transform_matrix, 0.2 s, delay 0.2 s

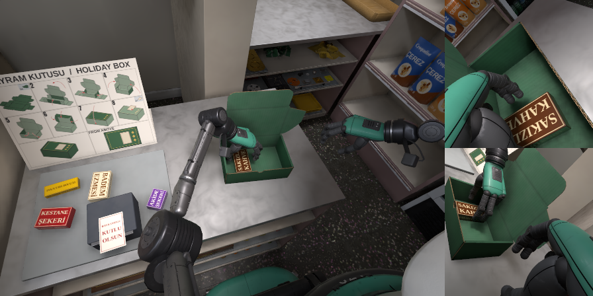R 428 -263 163, 21 20 -96, 71 64 29, 46, tips 15 17 124, 24 77 126, 6 77 125, -10 40 66, -21 39 60. L 528 -22 43, 0 -1 -100, 14 99 -1, 73, tips 15 -2 125, 24 -90 125, 6 -91 125, -10 -41 66, -21 -39 59. Base. Camera 148 205 696, 54 -21 -81, -29 -95 5
right matrix: -0.667 0.714 0.214 0.428 0.745 0.636 0.198 -0.263 0.006 0.292 -0.957 0.163; gripper: 0.046; thumb: 0.015 0.017 0.124; index: 0.024 0.077 0.126; middle: 0.006 0.077 0.125; ring: -0.010 0.040 0.066; little: -0.021 0.039 0.060
left matrix: -0.990 0.144 -0.001 0.528 0.144 0.990 -0.006 -0.022 0.001 -0.006 -1.000 0.043; gripper: 0.073; thumb: 0.015 -0.002 0.125; index: 0.024 -0.090 0.125; middle: 0.006 -0.091 0.125; ring: -0.010 -0.041 0.066; little: -0.021 -0.039 0.059
base: 0.000 0.000 0.000

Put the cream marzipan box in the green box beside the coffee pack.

right matrix: -0.667 0.714 0.214 0.428 0.745 0.636 0.198 -0.263 0.005 0.292 -0.957 0.163; thumb: 0.015 0.016 0.124; index: 0.023 0.077 0.126; ring: -0.010 0.041 0.065
left matrix: -0.995 -0.101 -0.004 0.528 -0.101 0.995 -0.006 0.015 0.004 -0.006 -1.000 0.115; thumb: 0.015 -0.003 0.125; index: 0.024 -0.091 0.125; little: -0.021 -0.040 0.059
